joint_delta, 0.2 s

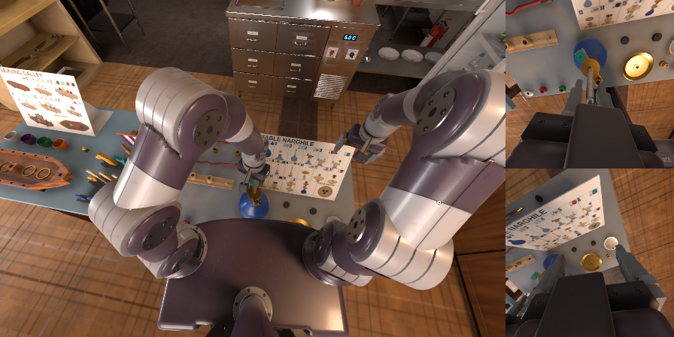R joints 22 -1 27 110 0 37 -1, 378 -318 396, 13 -5 -99, -36 -93 0, 94. L joints -36 9 32 113 0 25 7, 310 9 301, 1 -1 -100, -47 -88 0, 28. Torso joints 776. Base. Camera 7 1 935, 49 2 -87, 4 -100 0

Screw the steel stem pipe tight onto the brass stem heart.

L502503498497504507766500 B500500500
